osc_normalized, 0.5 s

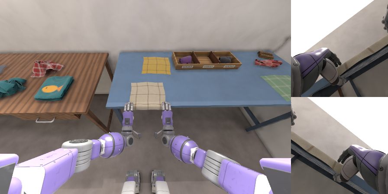R 476 -129 -12, 93 0 -37, 37 0 93, 43, tips 15 20 124, 21 76 125, 4 80 125, -12 77 122. L 473 101 -12, 93 0 -36, -36 0 -93, 44, tips 15 -18 124, 21 -76 125, 4 -79 125, -12 -77 122. Base. Head 0 54. Camera 121 0 601, 59 0 -81, 0 -100 0

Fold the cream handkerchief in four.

[-0.007, -0.001, -0.010, 0.000, -0.029, 0.001, 0.46, 0.000, 0.035, 0.000, 0.000, -0.033, 0.001, 0.000, -0.034, 0.001, 0.000, -0.035, 0.000, -0.007, -0.001, -0.013, 0.000, -0.029, -0.001, 0.23, 0.000, -0.020, 0.000, 0.000, 0.018, 0.004, 0.000, 0.014, -0.001, 0.000, 0.020, 0.000, 0.000, 0.000, 0.000, 0.000, 0.000]
